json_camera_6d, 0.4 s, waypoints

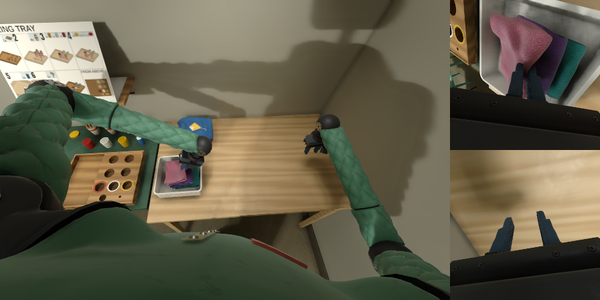R 450 5 910, 8 54 84, -99 14 0, 39. L -210 90 892, -53 52 67, 84 21 50, 8. Base. Camera 1678, 0 -55 -84
{"right": {"position": [0.450, 0.005, 0.910], "rotation": [0.118, 0.830, -0.545, -0.990, 0.140, -0.001], "gripper": 0.039}, "left": {"position": [-0.210, 0.090, 0.892], "rotation": [-0.114, -0.830, 0.547, 0.840, 0.213, 0.499], "gripper": 0.008}, "base": [0.000, 0.000, 0.000]}

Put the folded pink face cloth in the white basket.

{"right": {"position": [0.450, 0.005, 0.910], "rotation": [0.117, 0.830, -0.545, -0.990, 0.140, 0.000], "gripper": 0.039}, "left": {"position": [-0.193, 0.102, 0.914], "rotation": [-0.114, -0.829, 0.547, 0.836, 0.217, 0.504], "gripper": 0.005}, "base": [0.000, 0.000, 0.000]}
